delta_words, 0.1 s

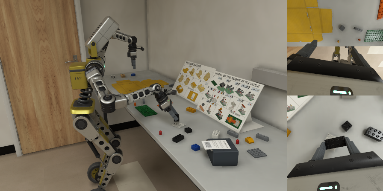R 170 568 1297, 57 82 -7, -12 0 -99, 62. L -98 377 1915, 0 100 0, 14 0 -99, 110. Base. Camera 644, -1 32 95, 100 4 0

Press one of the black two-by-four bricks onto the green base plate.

R right 0 tipaway 0 close 10 L right 0 tipaway 0 B515499450
